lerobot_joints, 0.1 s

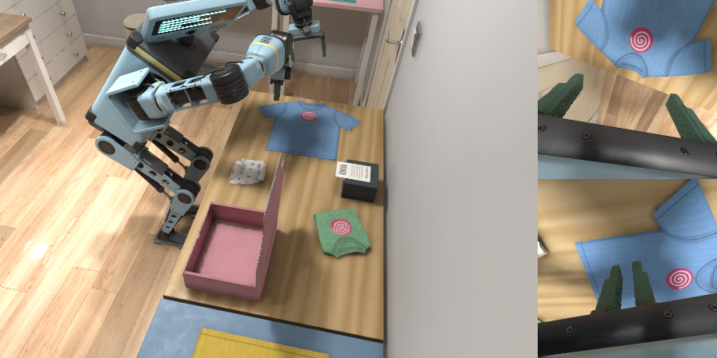R joints 150 11 -97 88 -68 93 -108, 500 -14 934, 1 -9 -100, -5 99 -9, 15. L joints 154 25 -92 81 -78 97 -31, 591 132 1035, 24 1 -97, -97 -5 -24, 110. Torso joints 265. Base. Camera 670 -1308 1813, -10 69 -71, 98 18 4
{"right_j1.pos": 150.2, "right_j2.pos": 10.9, "right_j3.pos": -97.5, "right_j4.pos": 87.7, "right_j5.pos": -67.5, "right_j6.pos": 93.4, "right_j7.pos": -107.9, "right_grip.pos": 14, "left_j1.pos": 154.3, "left_j2.pos": 25.3, "left_j3.pos": -91.8, "left_j4.pos": 81.1, "left_j5.pos": -77.9, "left_j6.pos": 96.9, "left_j7.pos": -30.9, "left_grip.pos": 100, "t1.pos": 265.3, "forward.pos": 0.0, "left.pos": 0.0, "turn_left.pos": 0.0}

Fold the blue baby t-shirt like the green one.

{"right_j1.pos": 150.2, "right_j2.pos": 11.0, "right_j3.pos": -97.7, "right_j4.pos": 87.6, "right_j5.pos": -67.5, "right_j6.pos": 93.3, "right_j7.pos": -107.1, "right_grip.pos": 14, "left_j1.pos": 154.1, "left_j2.pos": 25.4, "left_j3.pos": -91.8, "left_j4.pos": 81.3, "left_j5.pos": -77.9, "left_j6.pos": 96.9, "left_j7.pos": -30.8, "left_grip.pos": 100, "t1.pos": 265.3, "forward.pos": 0.0, "left.pos": -0.2, "turn_left.pos": 0.0}
